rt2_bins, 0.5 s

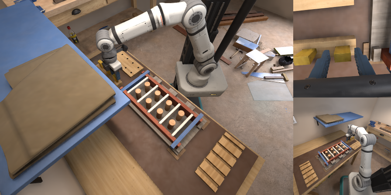R 185 -554 87, 0 -1 -100, 74 67 0, 44. Base. Camera 671 -382 683, -49 0 -87, 2 100 -1

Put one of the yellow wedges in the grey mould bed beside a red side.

0 128 127 127 128 128 128 246 128 128 128
